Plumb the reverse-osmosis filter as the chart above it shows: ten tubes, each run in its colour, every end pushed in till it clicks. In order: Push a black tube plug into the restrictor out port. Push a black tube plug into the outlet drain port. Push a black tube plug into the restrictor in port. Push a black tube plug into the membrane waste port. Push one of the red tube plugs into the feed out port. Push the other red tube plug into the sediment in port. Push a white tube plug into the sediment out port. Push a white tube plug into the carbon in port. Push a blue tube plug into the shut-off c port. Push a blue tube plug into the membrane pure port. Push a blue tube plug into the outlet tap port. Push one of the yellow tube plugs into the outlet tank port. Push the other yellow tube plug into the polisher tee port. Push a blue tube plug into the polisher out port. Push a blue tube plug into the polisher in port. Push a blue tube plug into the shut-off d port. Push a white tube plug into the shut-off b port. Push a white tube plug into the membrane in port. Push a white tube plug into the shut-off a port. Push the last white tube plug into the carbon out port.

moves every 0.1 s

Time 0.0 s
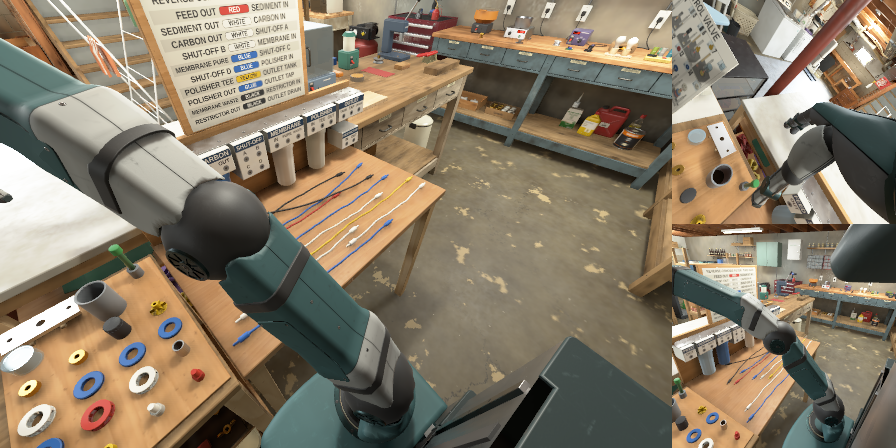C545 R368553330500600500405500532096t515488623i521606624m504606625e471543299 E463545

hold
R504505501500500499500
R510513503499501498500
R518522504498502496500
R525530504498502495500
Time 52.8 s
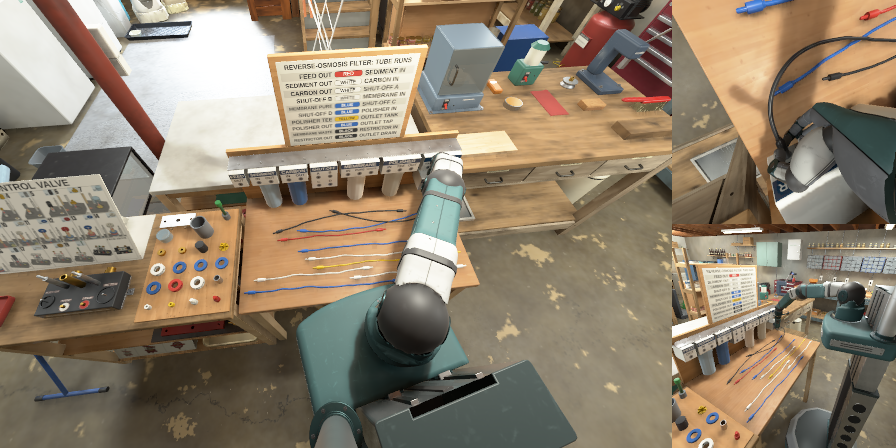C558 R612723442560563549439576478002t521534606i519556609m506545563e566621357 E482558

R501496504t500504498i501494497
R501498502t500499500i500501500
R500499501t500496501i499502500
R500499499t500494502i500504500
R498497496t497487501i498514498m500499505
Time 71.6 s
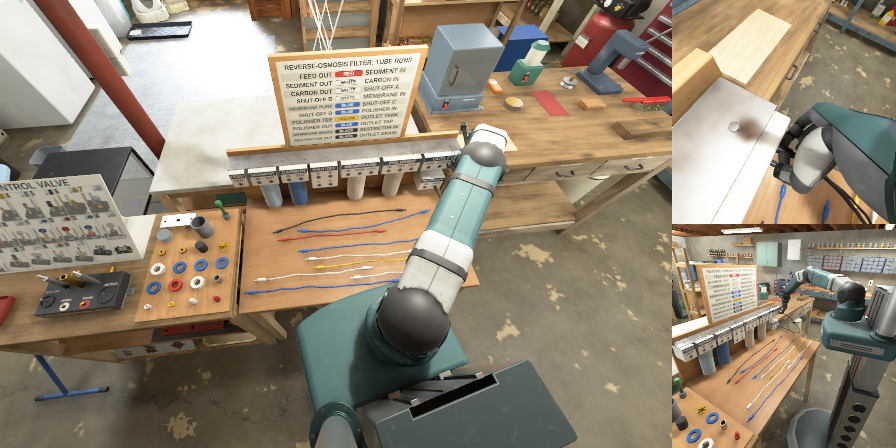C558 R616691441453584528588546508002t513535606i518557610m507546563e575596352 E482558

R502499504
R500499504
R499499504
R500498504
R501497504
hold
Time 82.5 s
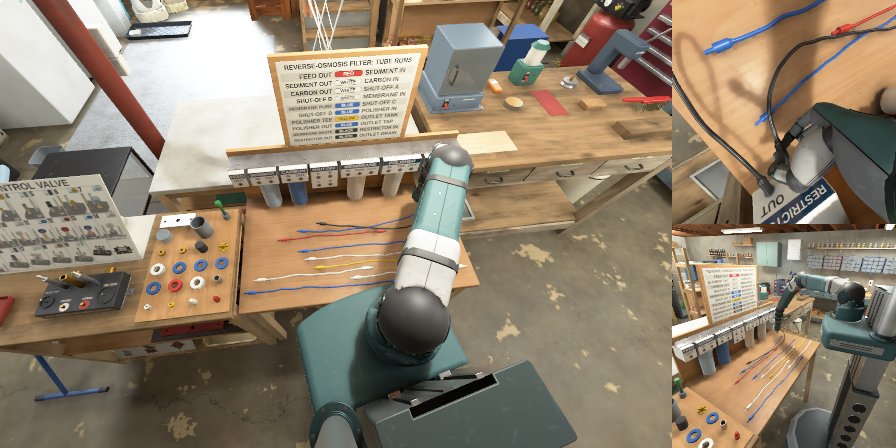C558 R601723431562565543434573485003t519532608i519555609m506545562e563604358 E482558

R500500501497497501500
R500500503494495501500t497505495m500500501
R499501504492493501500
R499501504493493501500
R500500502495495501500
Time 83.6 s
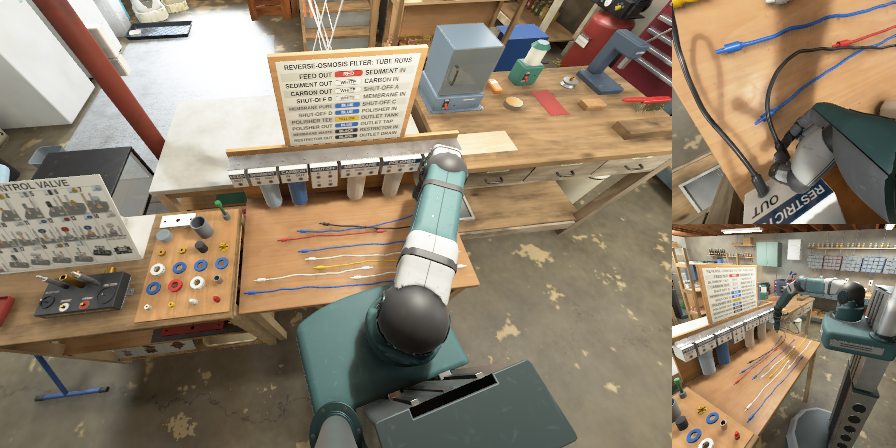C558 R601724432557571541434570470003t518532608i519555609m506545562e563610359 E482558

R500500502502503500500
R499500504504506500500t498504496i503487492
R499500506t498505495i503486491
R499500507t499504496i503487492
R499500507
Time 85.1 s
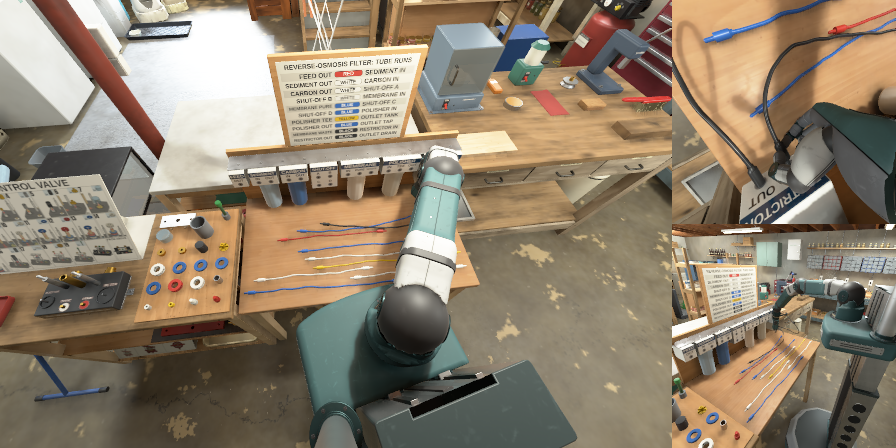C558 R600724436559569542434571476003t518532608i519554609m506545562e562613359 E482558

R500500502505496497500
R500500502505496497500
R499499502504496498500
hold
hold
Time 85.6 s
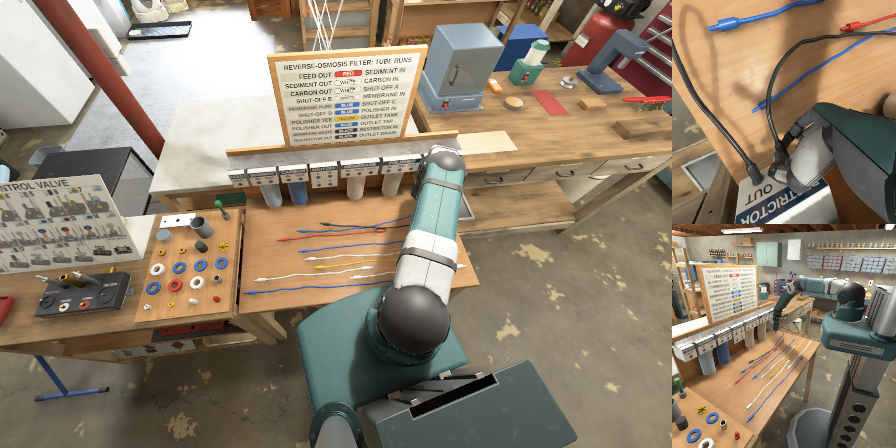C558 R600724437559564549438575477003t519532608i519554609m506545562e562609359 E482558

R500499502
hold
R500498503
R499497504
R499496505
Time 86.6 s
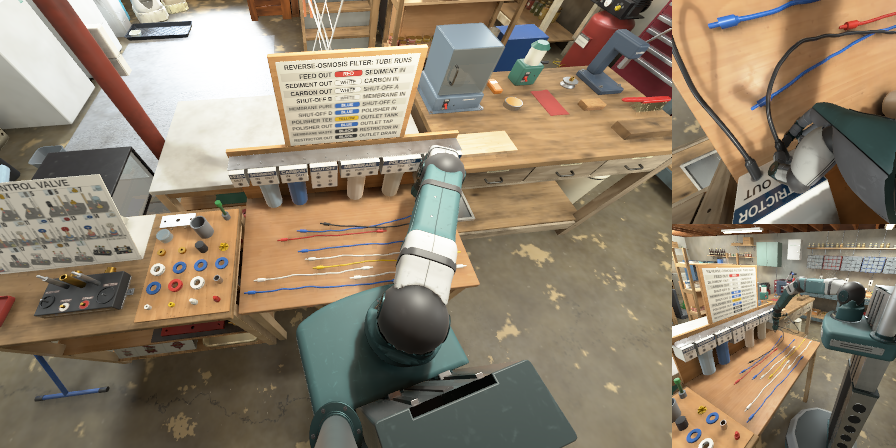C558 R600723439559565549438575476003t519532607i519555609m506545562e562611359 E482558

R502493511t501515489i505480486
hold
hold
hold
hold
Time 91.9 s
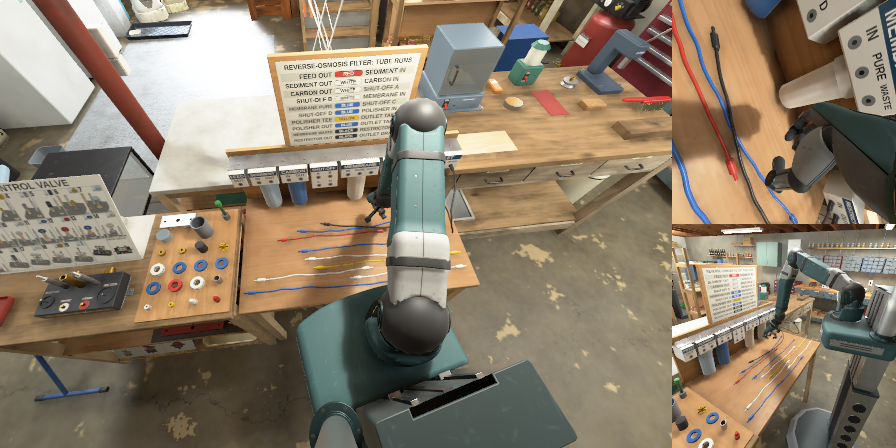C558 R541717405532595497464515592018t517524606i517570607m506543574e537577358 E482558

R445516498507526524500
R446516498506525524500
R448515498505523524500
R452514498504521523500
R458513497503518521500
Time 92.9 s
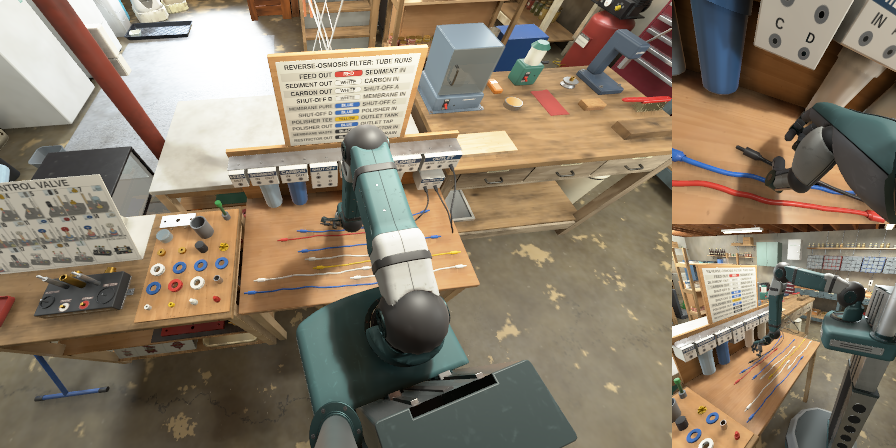C558 R499729404468595507520500598018t517524606i517570607m506543574e515593361 E482558

R494502499
hold
R499500500
hold
hold
hold
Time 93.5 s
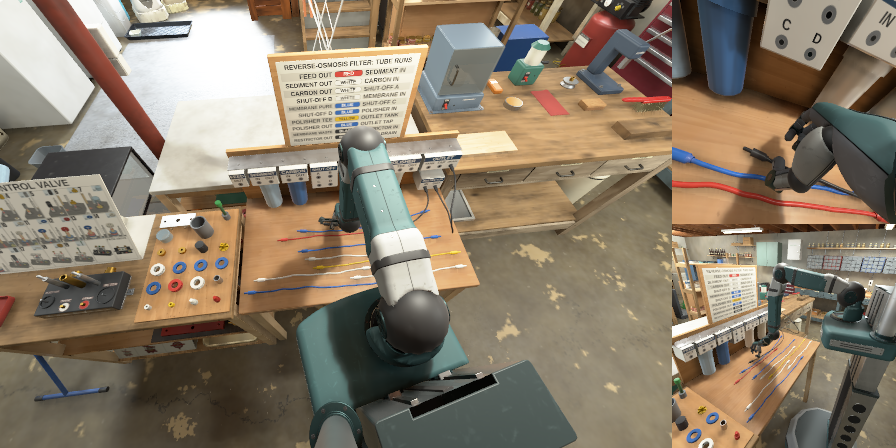C558 R497730403468594506520500598018t517524606i517570607m506543574e514594361 E482558

R494507501500498499500t501504500i501495500
R488516502500496499500
R485522503500495498500t500504500
R487524503500495498500i500495500
R491521502t500502500i500495500
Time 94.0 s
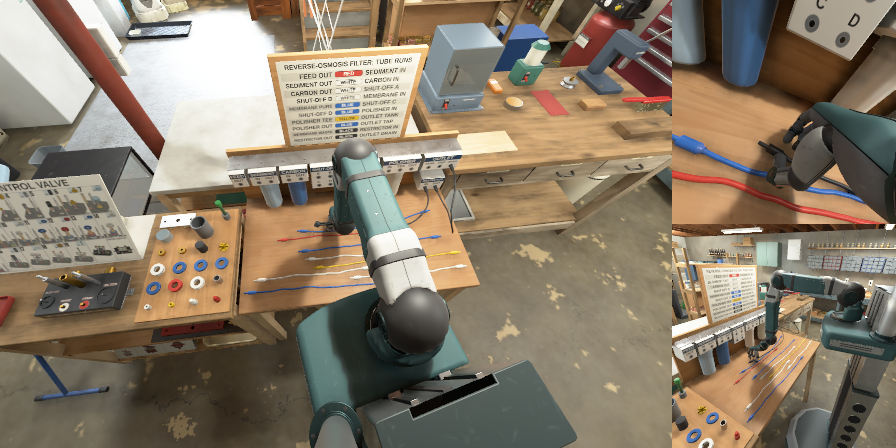C558 R492739404470595504513500599010t517528606i518564608m506543574e511602361 E482558

R496516501t500497500
R499509500i501495500
Ri501495500
Ri501495500
Ri500495500
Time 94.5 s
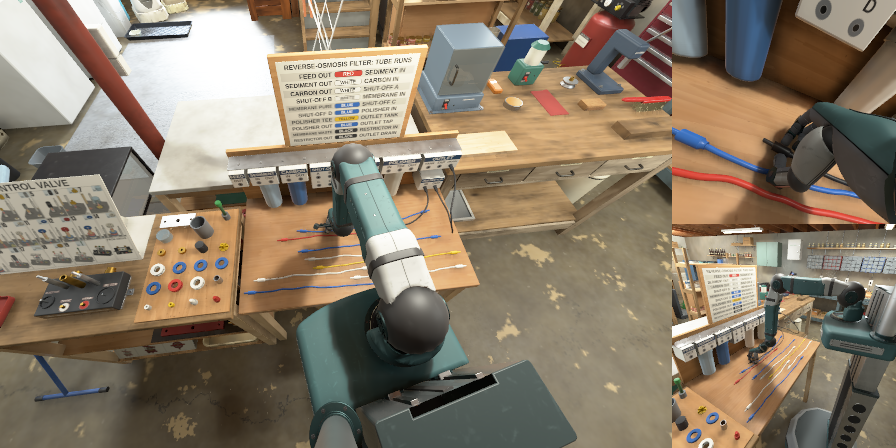C558 R491742405470595504513500599008t517528605i519557608m506543574e510606362 E482558

Ri500495500
Ri500495500
Ri501495499
Rt500505499i501494496m500500499
Rt501513496i502488491m500500497
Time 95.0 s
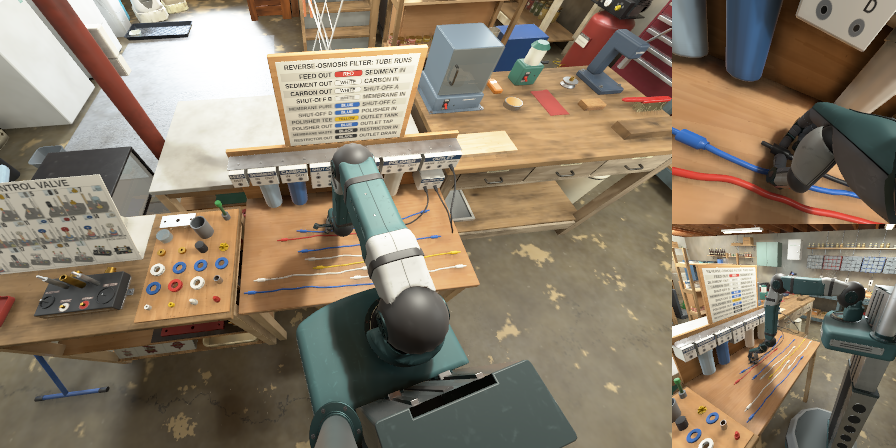C558 R491742405470595503513500599005t517528605i519552607m506543573e510606362 E482558

Rt502519493i504484488
Rt502518492i504483488m500500497
Rt502518491i504481487m500500497
Rt502518490m500500497
R502502502i505479485m500500497
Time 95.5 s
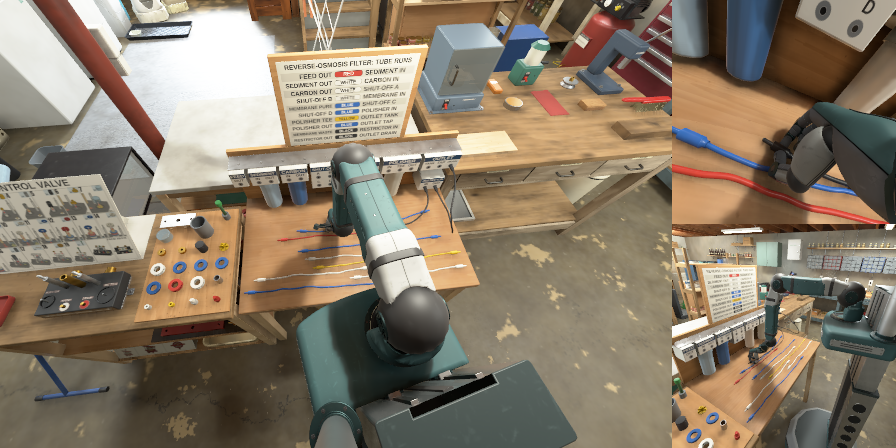C558 R491742405470595504512500599001t518532607i519554609m506544568e510606362 E482558

hold
Rt501518489m500500497
hold
hold
R501491501m500501498
R501479501499502501500
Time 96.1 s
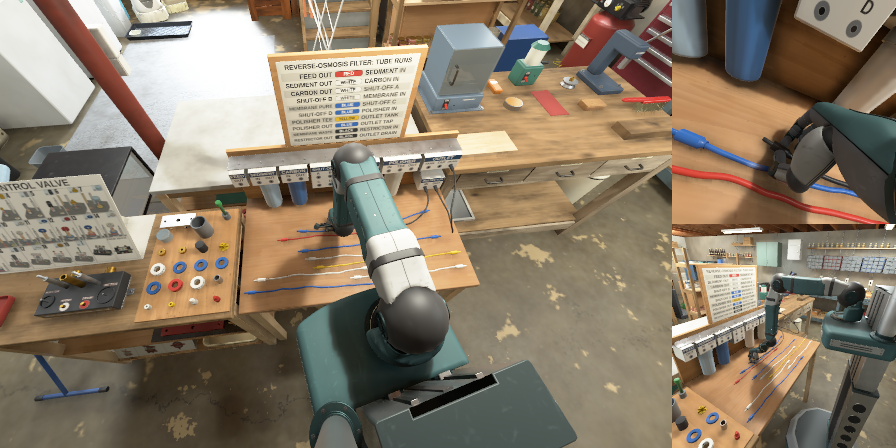C558 R492741405470595504513500599001t519533607i519554609m507544565e510605362 E482558

R505464500496506503500
R509455498492511506500
R514445497489516508500
R518439496487520509500
R522435495487522509500
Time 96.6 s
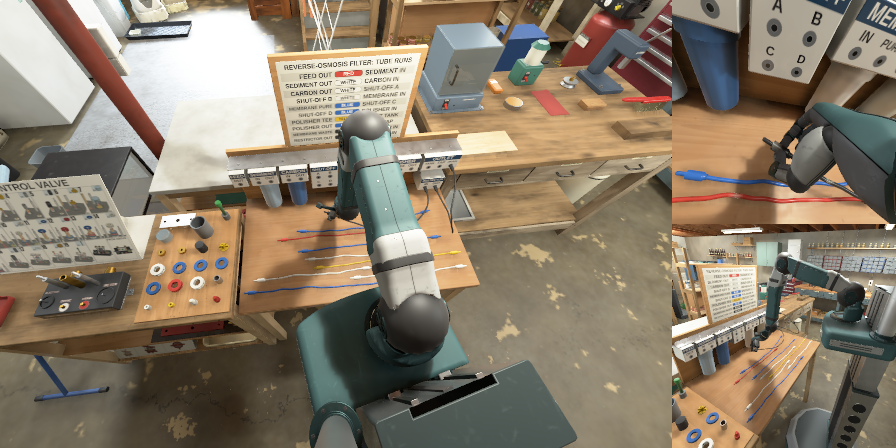C558 R496717403460592499533516593002t519533607i519554609m506545564e515579357 E482558

R523434494487522508500
R523433495487523508500
R524435495487524508500
R533441496487526507500
R544452497487529507500
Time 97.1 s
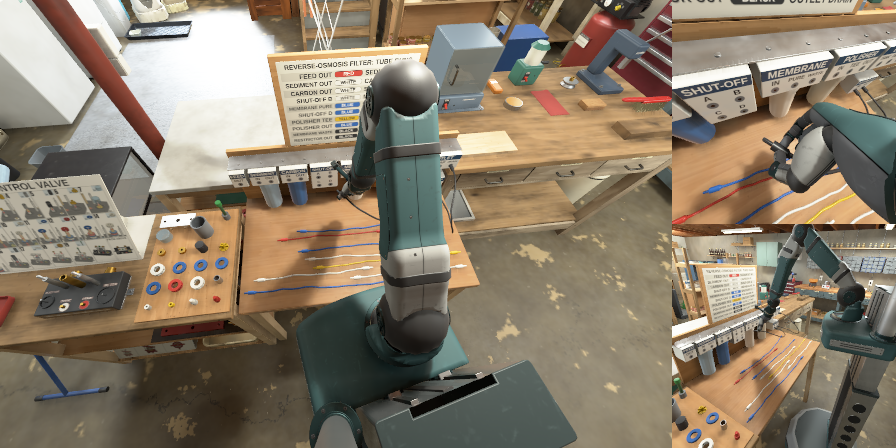C558 R509684401446584500564540566002t518533607i519554609m506545564e525550340 E482558

R554477501488531506500
R558501506489531506500
R553519515490529505500
R544526524491526505500
R530527533492521504500
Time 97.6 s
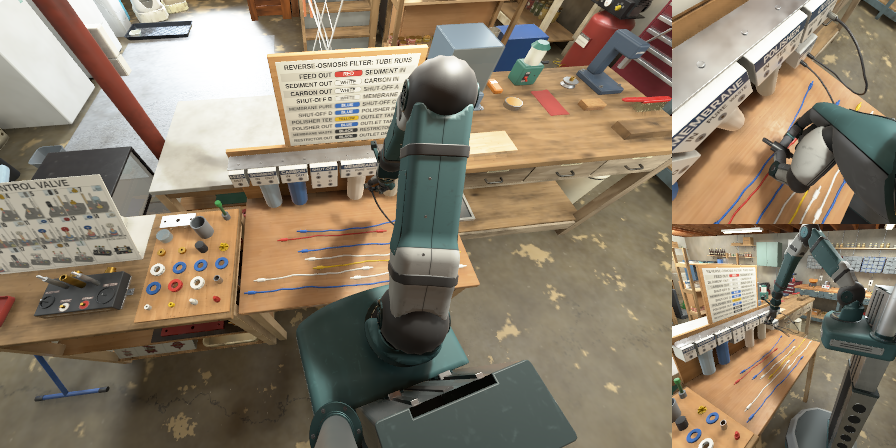C558 R533684406441580514581556518002t518533607i519554610m506545564e537552342 E482558

R516523538493515503500
R505516533495509502500
R500510524
R499505513
R500502506
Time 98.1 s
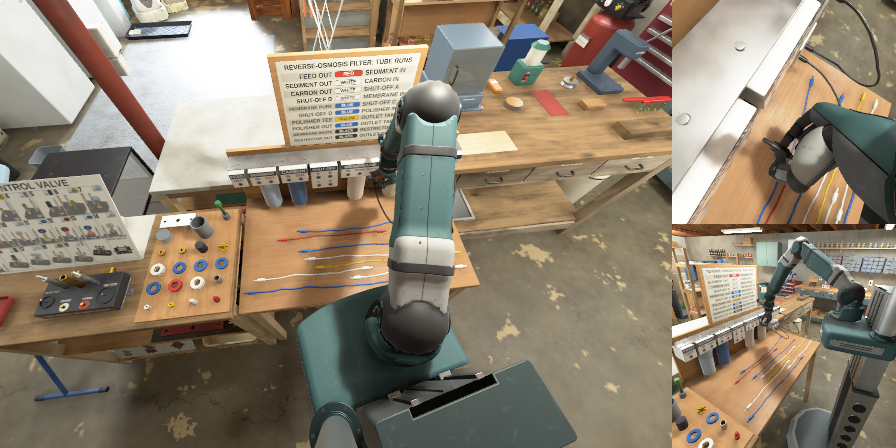C558 R537691421441579517580559502002t518533607i519554610m506545564e539565352 E482558

hold
hold
hold
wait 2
R500501503504498499500
R500501507507496499500
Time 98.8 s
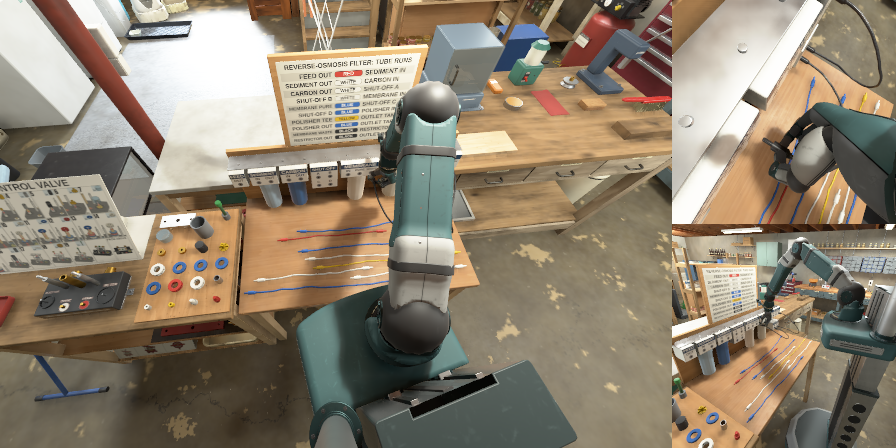C558 R537692422441579518581559504002t518533607i519554610m506545564e539566352 E482558

R499500508509496498500
R499500508508496498500
R499500508505497499500
R500500508
R500500508
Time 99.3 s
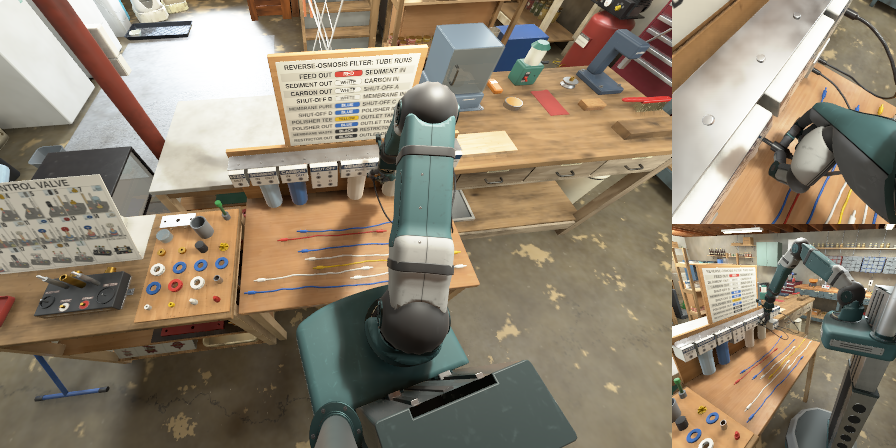C558 R536692426442578523581556515002t518533607i519554610m506545564e538566352 E482558

R500500507
R500500506
hold
hold
hold
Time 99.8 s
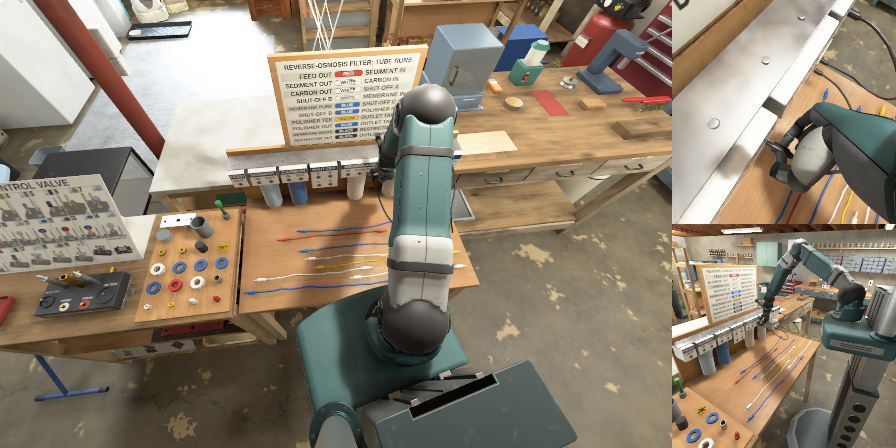C558 R536692428442578523581556515002t517533607i519554610m506545564e538567353 E482558

R501499494
R502499486501501500500
R503500485500501500500
R502500491
R500500497
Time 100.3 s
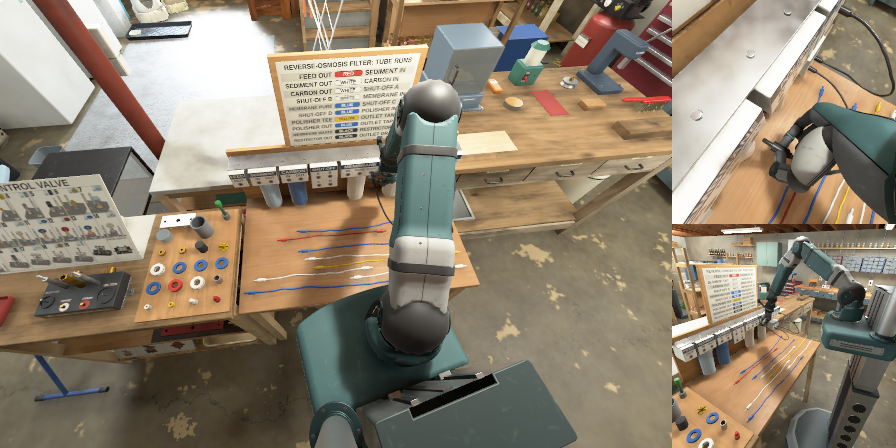C558 R537692423442578524581556514002t518533607i519554610m506545564e539565351 E482558

hold
hold
hold
hold
hold
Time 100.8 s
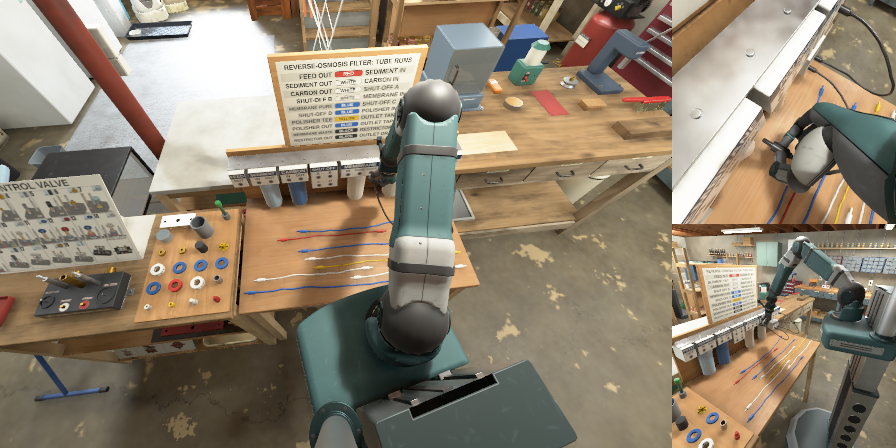C558 R537692423442578524581556514002t518533607i519554610m506545564e539564351 E482558

R500500504500501500500
R499499508500502501500
R499499509
R499500508
R500500508
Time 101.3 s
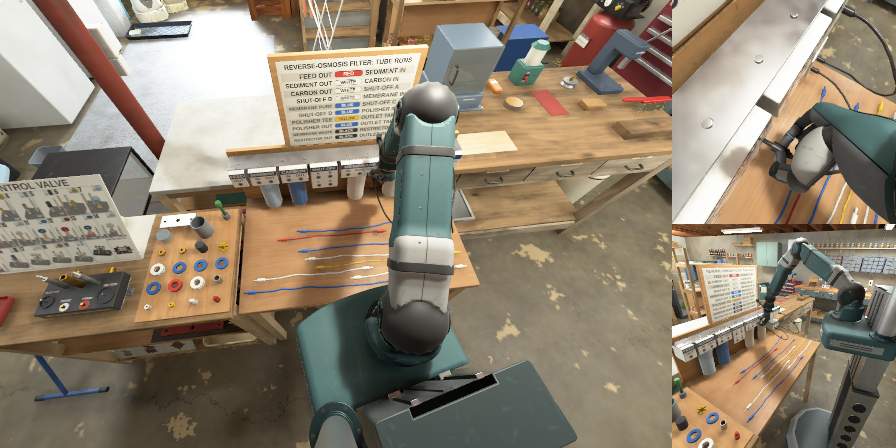C558 R536692426442578525581557513002t518533607i519554610m506545564e538566352 E482558

R500500507
R500499506
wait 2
Rt504518488m500501499
Rt503514491i504483488m500500499
R501499500t501505498i501493497
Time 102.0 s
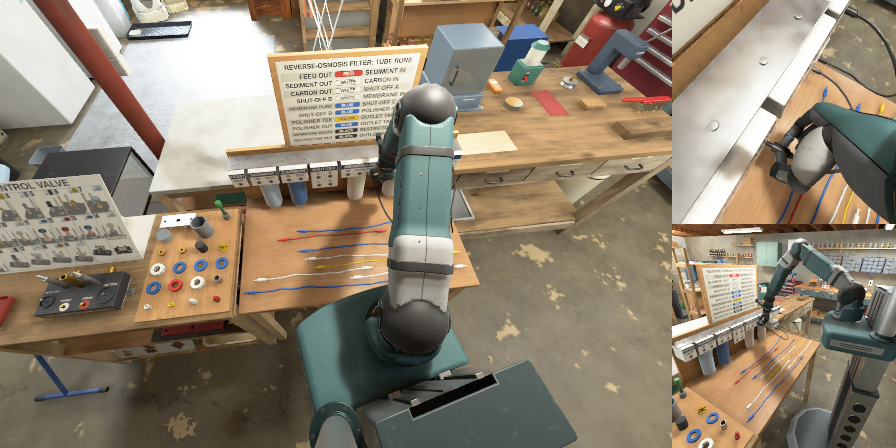C558 R536692428442577525581557513002t517533607i518554610m506545563e538567353 E482558

R501499498500500500500t500499500i500501500m500499501
R499499497496500500500t500497500i500503500m500500501
R498499496493500501500t500495500i500504499
R498499498t499491500i499511497m500499505
R499500499498499500500t500495500i499510498m500499507
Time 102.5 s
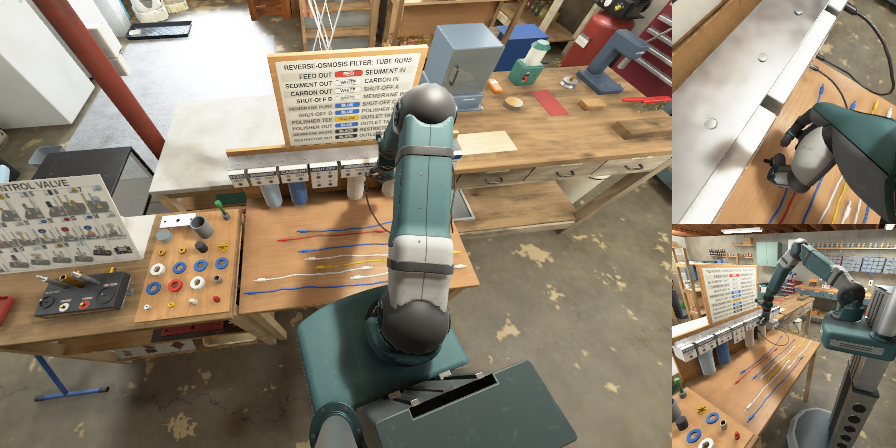C558 R536691426441578520581558509010t517527608i518560609m507544565e538567353 E482558

R499501500499499500500t500501499i499506499m500499507
Ri500500499m500500506
hold
hold
Rt500503499i500497500m500500501
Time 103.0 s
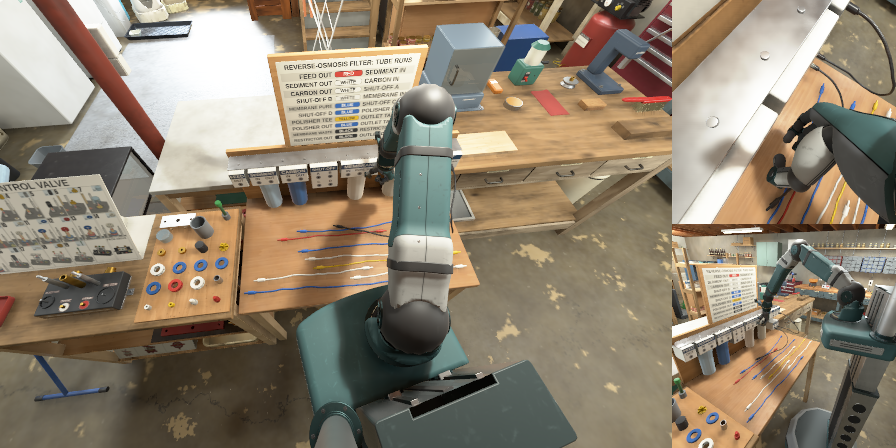C558 R535692426441579519581558510011t517528607i518565607m507543573e538567353 E482558

Rt500504499i500495500
hold
Rt500503500i500495500
Ri500495500
Rt500502500
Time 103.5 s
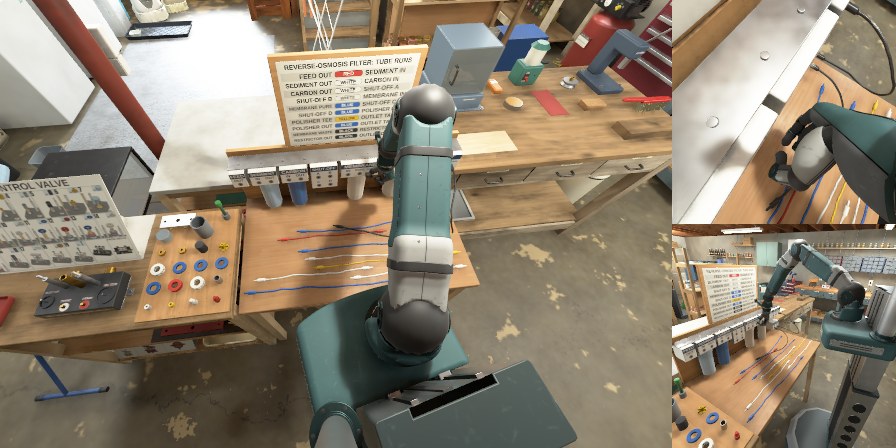C558 R535692426441579519581558510004t517533606i518559608m507543574e538567353 E482558

Rt501502500i501495500
Rt501503500i501495500
Rt500503500i500495500
Rt500503500i500496500
Rt500503500
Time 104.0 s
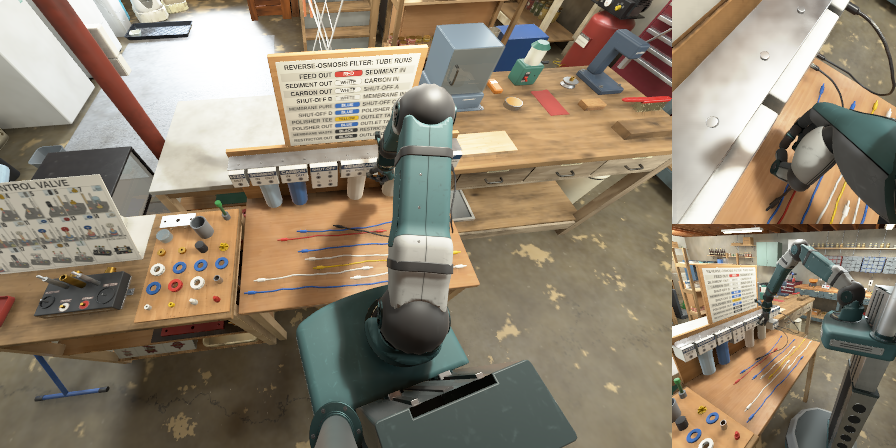C558 R535692426441579519581558510000t518537606i519552608m507543574e538567353 E482558

Rt500503500
Rt500504500
Rt500504500
Rt500502500
Rt500502498i501497498m500500499
Rm500500497
hold
Rm500500497
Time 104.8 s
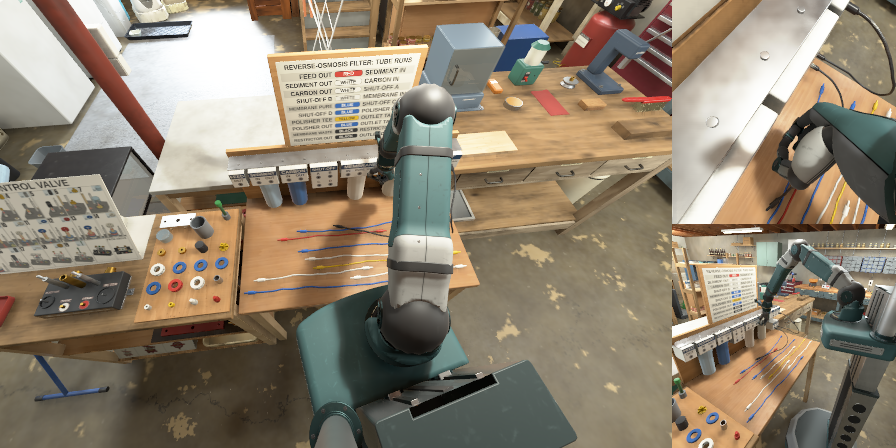C558 R535692426441579519581558510000t518540606i520551608m507543571e538567353 E482558

Rm500500497
hold
hold
Rt500501500i500499499
Rt500496501i499506500m500500502
R500499500t500489501i498515500m500500504
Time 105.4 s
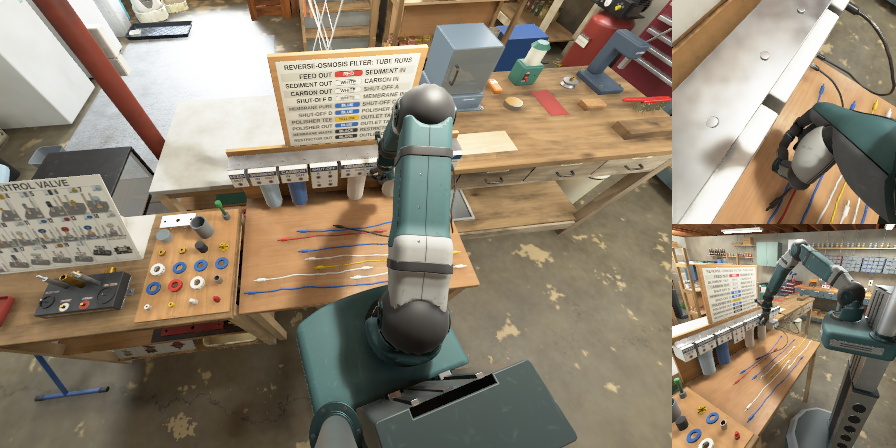C558 R535692426441579519581558510000t517538606i519554607m507543570e538567353 E482558

R501498500t499486501i497517500m500500505
R502498499t499488501i498513500m500500502
R503497497500501500500t500492501m500500502
R507491493500502500500t500497499
R511484487500502500500
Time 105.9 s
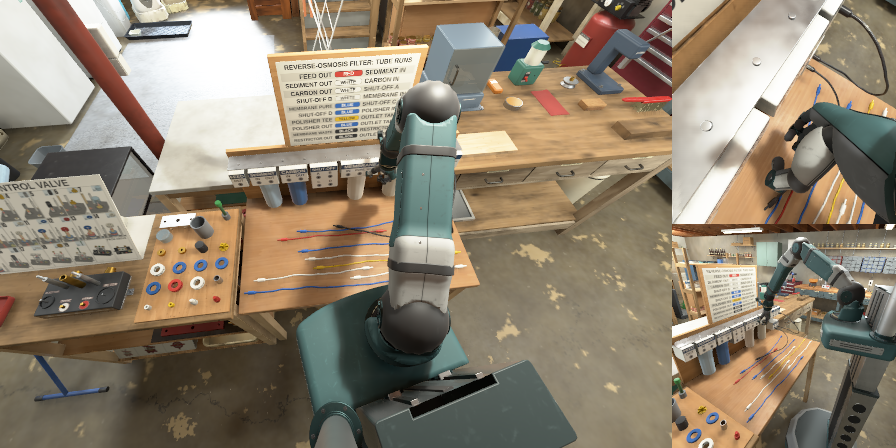C558 R537689424442579520581558508018t517524607i517570608m507543574e539565351 E482558

R509481476501500499500
R504482465503497499500
R497488456506489496500
R491497454509481494500
R482515462511475492500
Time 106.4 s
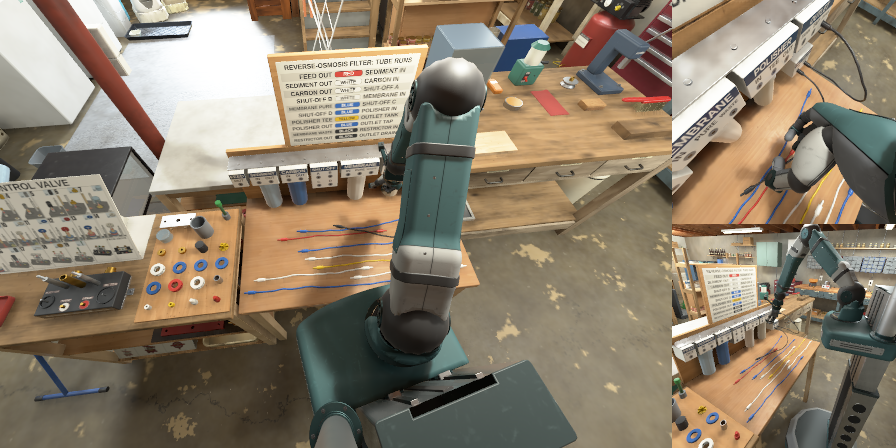C558 R537683405443580518581551529018t517524606i517570608m507543574e539552342 E482558

R475532474511473491500
R471545487511471489500
R470550496513471489500
R470551499513472488500
R471549500513473488500
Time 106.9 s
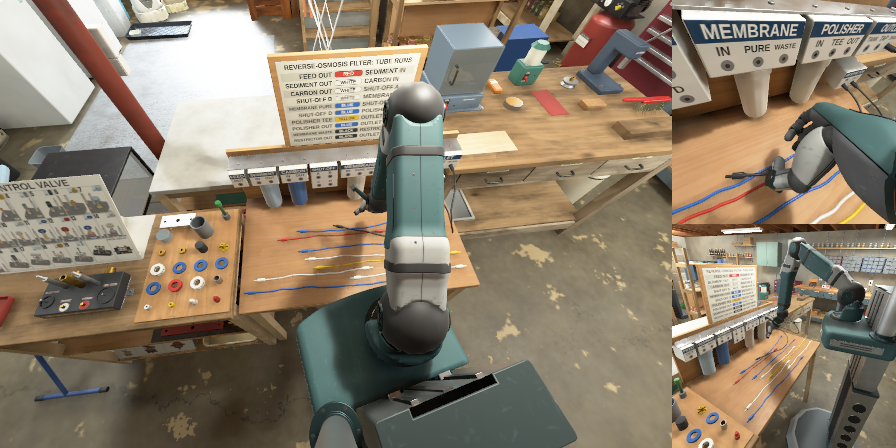C558 R523707399454588509562525575018t517524606i517570608m507543574e533566352 E482558

R473544500512476489500
R476539500511479490500
R480533499510483491500
R484528499508486493500
R487522500505491495500
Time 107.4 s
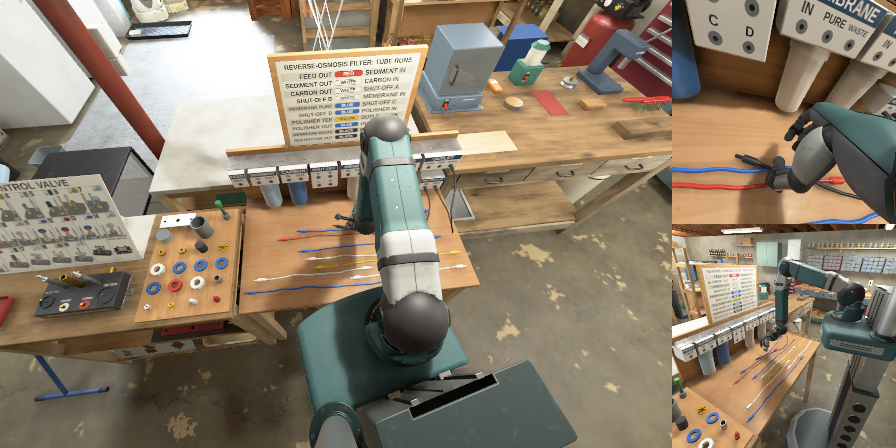C558 R514725399466593511536502593018t517524606i517570608m507543574e525587361 E482558

R489517501503494498500
R493511500502497499500
R497505500
hold
hold
R500500500
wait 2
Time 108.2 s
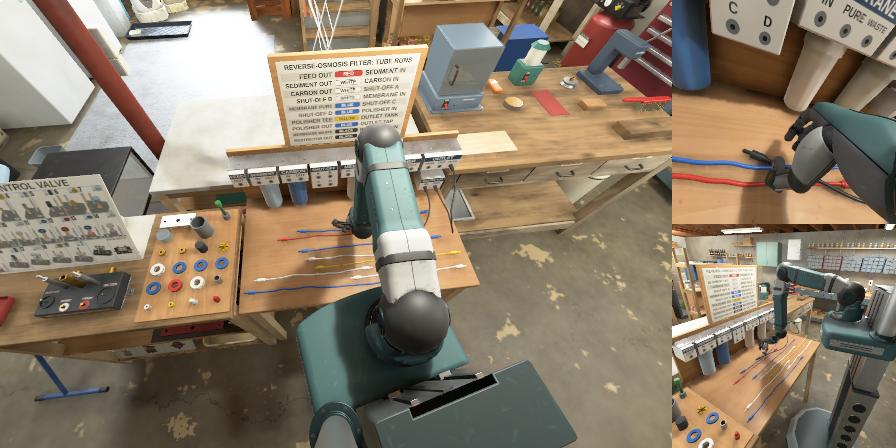C558 R511729399467594512532500595018t517524606i517570608m507543574e523593362 E482558

R494507502500498499500t500501500i500498500
R487514504499496499500t500508498i501493497m500500498
R485520505499495498500t500503500i500498500m499500500
R487521504500495498500t501508497i501493497m500500498
R492519502500497499500t501500501i500500502m500500501
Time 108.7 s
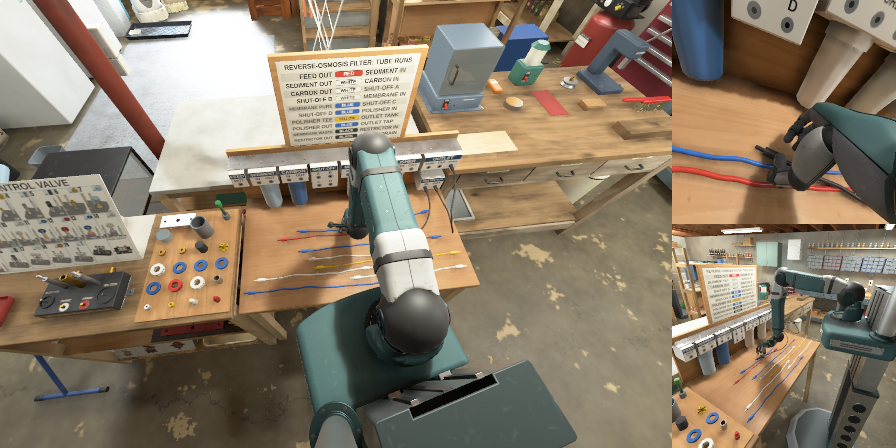C558 R506736401468594509526500597010t517529605i518565606m506543573e520600363 E482558

R497515501t500502499i500496499m500501500
R500508502t500498502i500502502m500500502
R501503503i500501501
R501500504m500500501
R502500504
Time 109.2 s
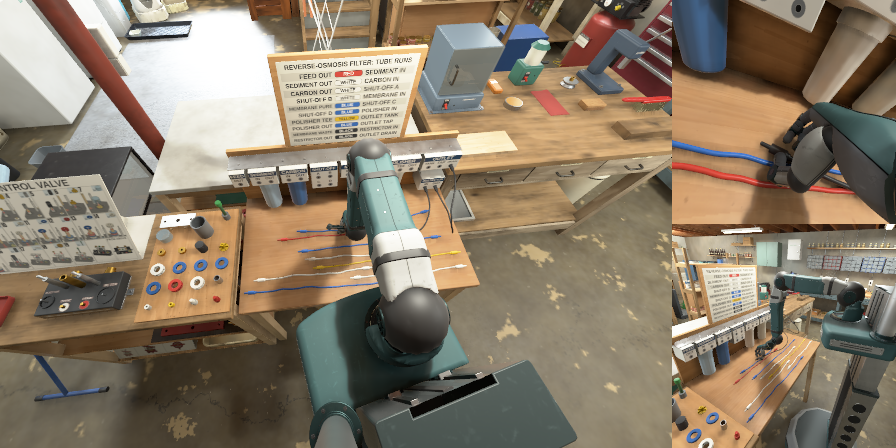C558 R505740402468594508525500597010t518529606i518565608m506543574e519604363 E482558

R501500503
hold
hold
hold
R500504500t500505500i500495500
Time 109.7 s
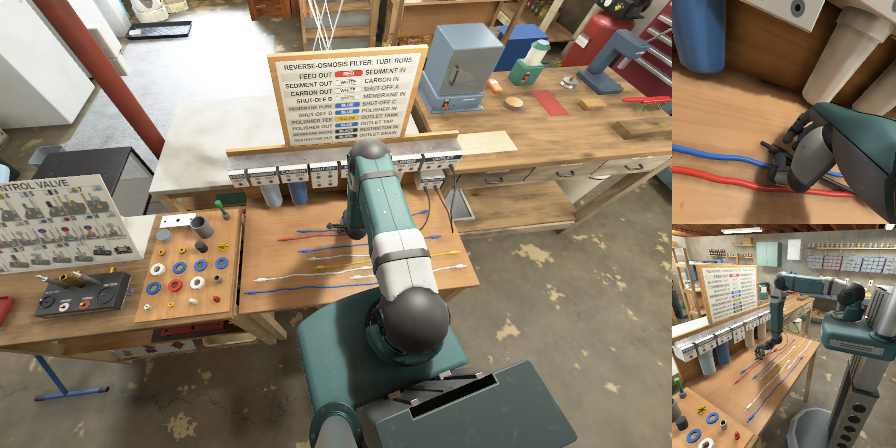C558 R506740403468594509526500597010t518529606i518565608m506543574e519604363 E482558

R500508500
R500507500i501495500
Rt500499500i501495500
Rt500497500i501495500
Rt500501499i500497498
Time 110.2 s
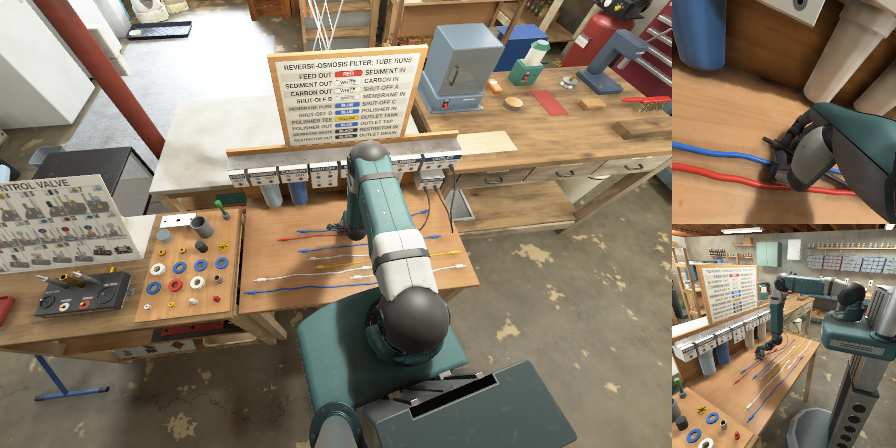C558 R505742403468594508526500597004t518531606i519558608m506543574e519606364 E482558

Rt501510496i502491494m500500497
Rt502518493i503485490
Rt502518492i503484490m500500497
Rt502518491i503484490m500500497
Ri503484490m500500497
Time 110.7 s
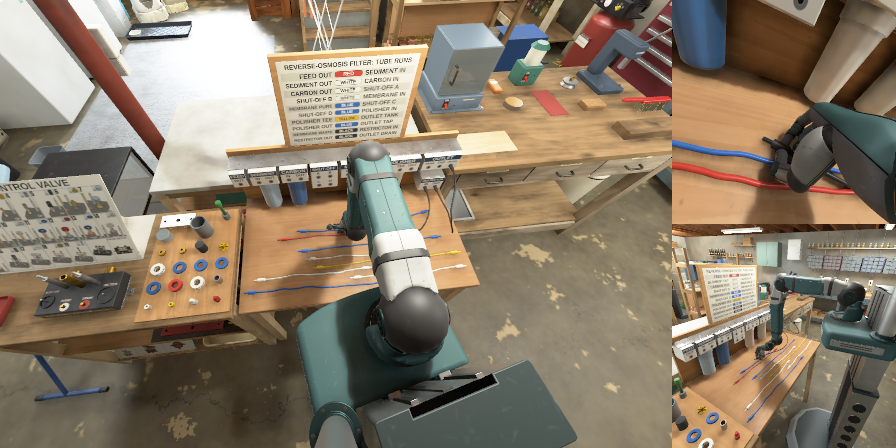C558 R505742403468594508526500597001t518534605i519556607m506544571e519606364 E482558

Rt502518491i504483490m500500497
Ri504483489m500500497
R501498501
R501489501500501500500t502519490i504482489m500500497
R501478501499502501500
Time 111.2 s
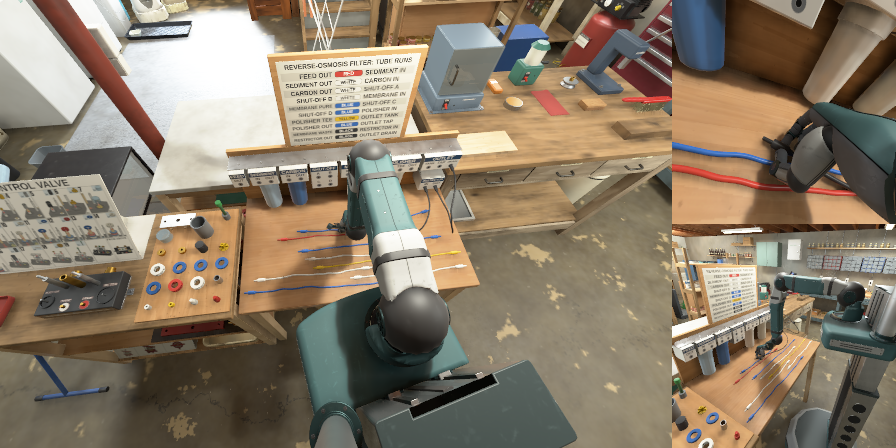C558 R506740403468594508526500597000t518535606i519556608m507544566e519604363 E482558

R503467500496506504500m500500497
R506458499493511507500
R510450499491516509500
R513444499489519510500i504482488m500501499
R514439498488521511500
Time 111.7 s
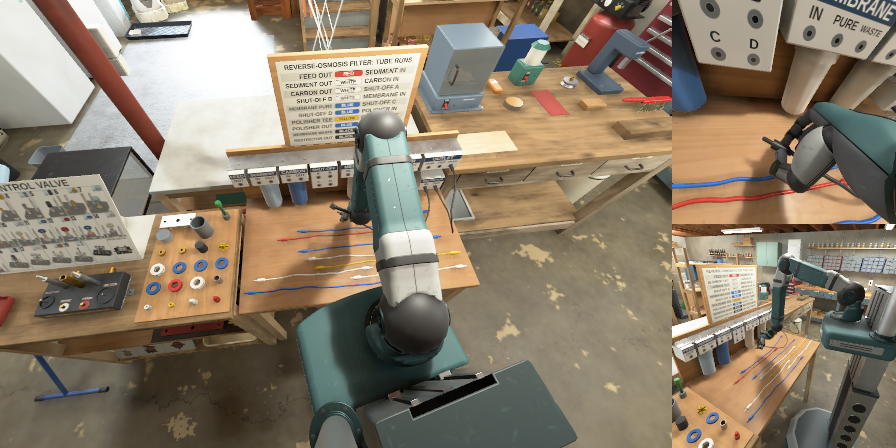C558 R509718403458591505545516588000t518535606i518556608m507544563e523580359 E482558

R514436497488522511500
R515435497488522510500
R517437497488523509500
R522438497488524509500
R529448498489526508500
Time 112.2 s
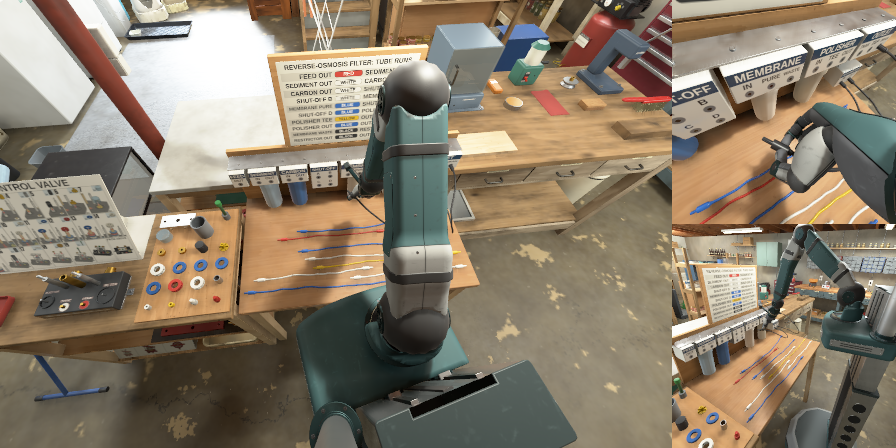C558 R517685401445583508570541558001t518535606i519556608m507545563e529551341 E482558

R539474501490528508500
R544501507490528507500
R539520519490525506500
R529527529492522505500
R516526535493518505500
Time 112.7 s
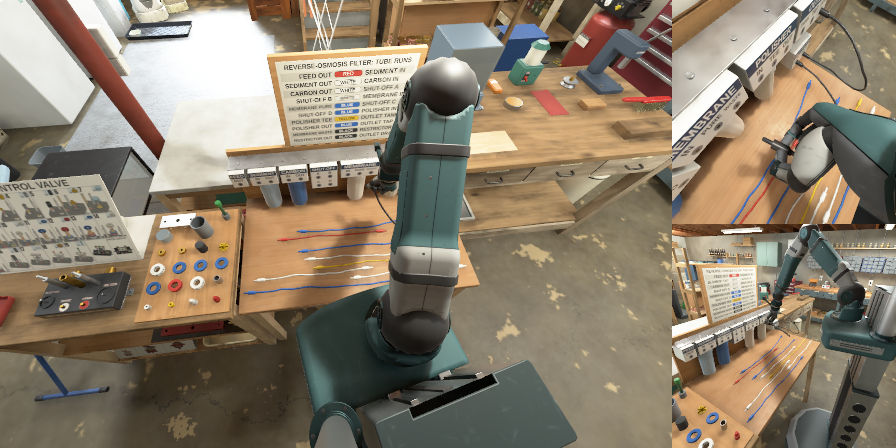C558 R534685408442578521581557515001t518535606i519556608m507545563e537553343 E482558

R507520535494513503500
R502513528497506502500
R500508520
R500504511
hold
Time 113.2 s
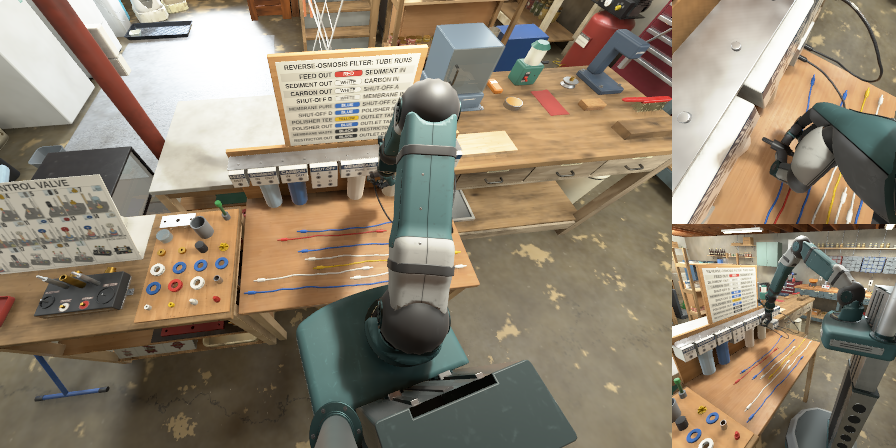C558 R536692421442578524580560502001t518535606i519556608m507545563e538564351 E482558

R500501501
R500500500
hold
hold
hold
hold
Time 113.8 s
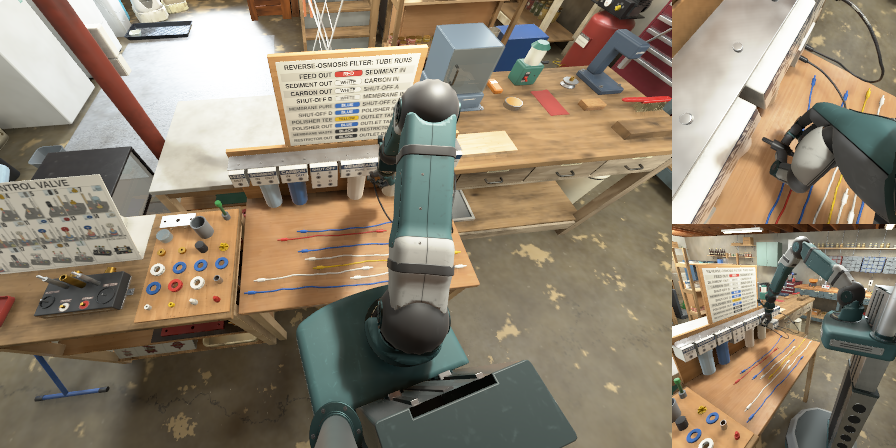C558 R536692421442578524580560503001t518535606i519556608m507545563e538564351 E482558

R500500503503500500500
R500500506506499499500
R499501507507499499500
R499501507507499499500
R499500507505500500500
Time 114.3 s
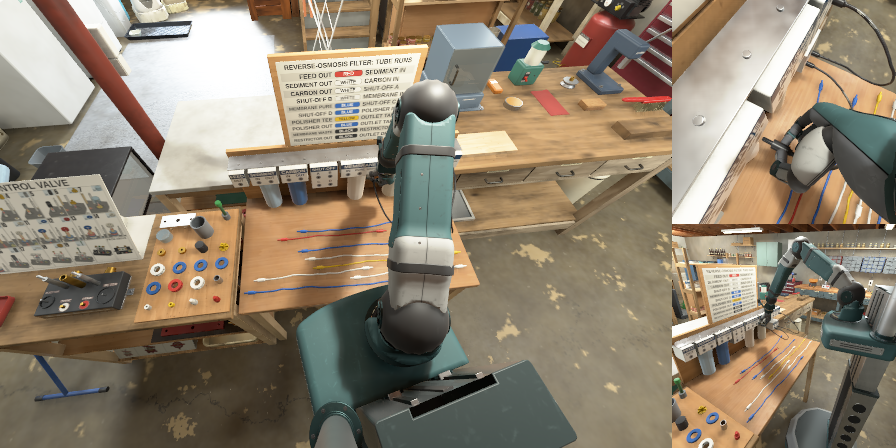C558 R535692425442575531581558510001t518535606i519556608m507545563e538565351 E482558

R500500508502500500500
R500500508
R500500508
hold
hold
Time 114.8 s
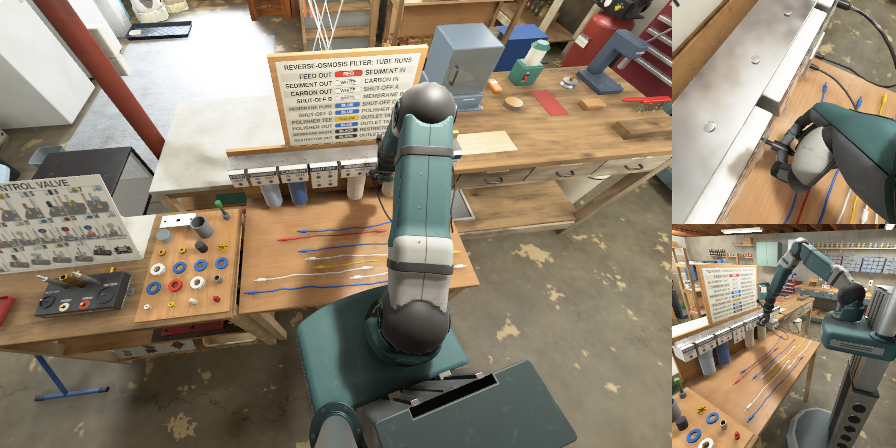C558 R535692428442575531581558510001t517535606i519556608m507545563e538566353 E482558

hold
R499499505
R499498507
R499497508500499500500
R499497508
R499496509
